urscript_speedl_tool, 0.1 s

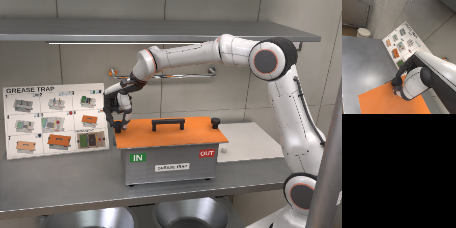R -171 539 1192, 0 100 0, -80 0 60, 16, tips 17 40 177, 25 92 178, 9 63 98, -14 59 88, -31 57 79. Base. Camera 761, 2 38 92, 100 -5 0

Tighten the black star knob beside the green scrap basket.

speedl(in_tool([0.000, 0.000, 0.000, 0.00, 0.00, 0.00]), a=5)
rq_move(250)
set_thumb([-0.025, -0.129, 0.029])
set_index([-0.004, 0.129, 0.029])
set_middle([0.000, 0.000, 0.000])
set_ring([0.000, 0.000, 0.000])
set_little([0.000, 0.000, 0.000])
set_base([0.000, 0.000, 0.00])
